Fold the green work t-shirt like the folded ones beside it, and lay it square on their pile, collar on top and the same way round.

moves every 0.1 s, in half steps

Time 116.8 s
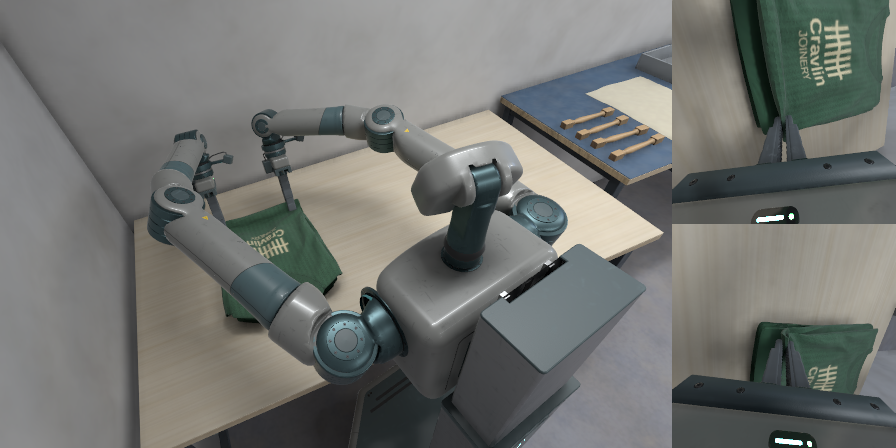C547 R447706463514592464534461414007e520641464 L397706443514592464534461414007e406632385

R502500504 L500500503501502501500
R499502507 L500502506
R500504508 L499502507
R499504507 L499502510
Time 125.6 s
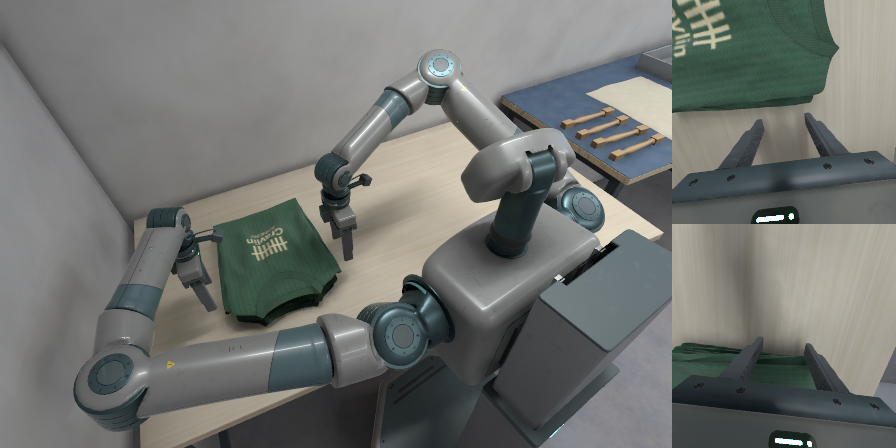C547 R486706420500600500536500407076e551611467 L399706386500600500537500407076e407639301

hold
hold
hold
L501496501
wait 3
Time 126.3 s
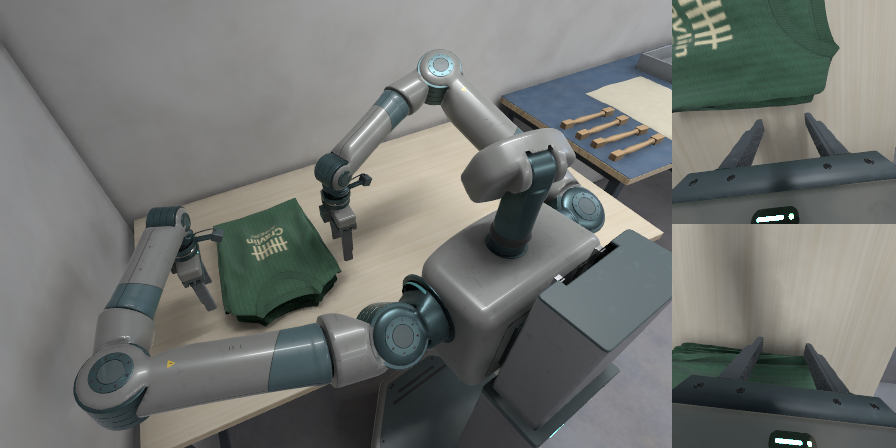C547 R486706420500600500536500407076e551611467 L398706386500600500537500407076e407639302

hold
R501506499 L503506500500502500500
R500514500499498501500 L504514501
R499526501 L504526501
R499532501 L504532501
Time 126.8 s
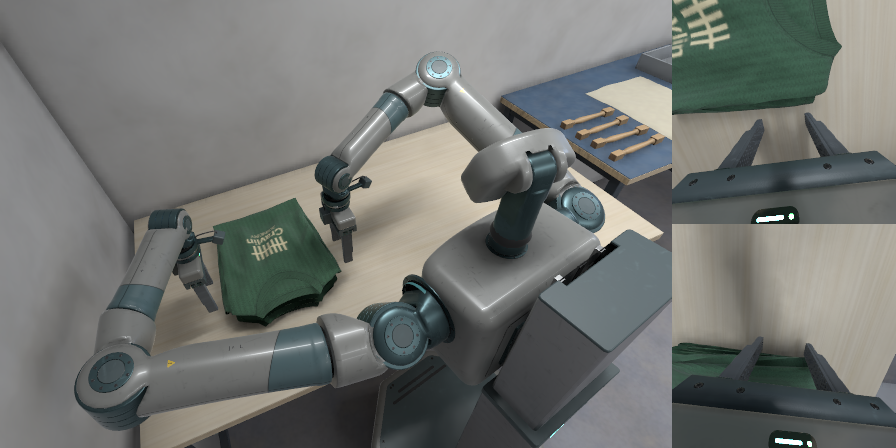C547 R485709420500600500537500407076e551612467 L399709386500600500536500407076e407640302

R499534499500500500500 L507534501
R498532496 L507532501
R496526496 L510524501
R494518497 L510518504
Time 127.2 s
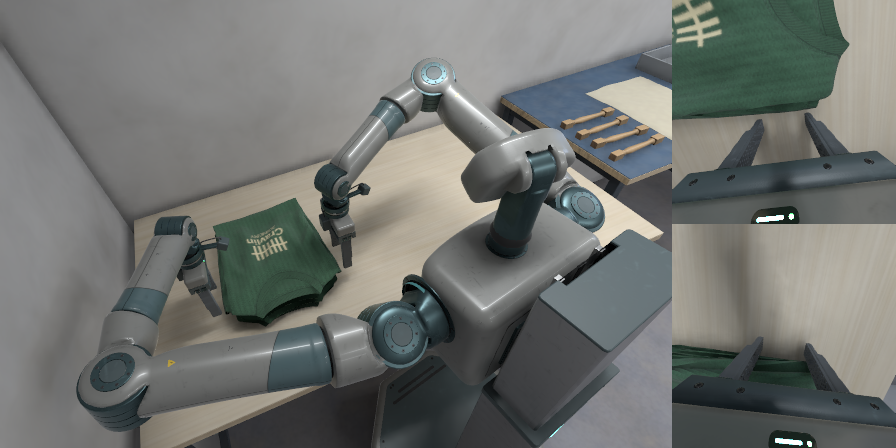C547 R485714420500600500537500407076e548616467 L399714387500600500536500407076e407641302

R496510499 L510508504
Re493502496
R501500499
hold
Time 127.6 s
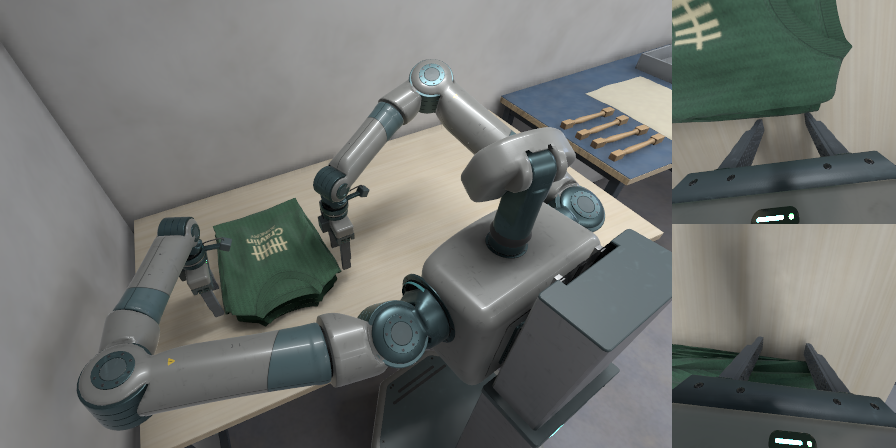C547 R484715420500600500537500407076e547616467 L400715387500600500536500407076e407641303

hold
hold
R499498499 L503498500
R496498496 L507498501
R491496495 L510498504
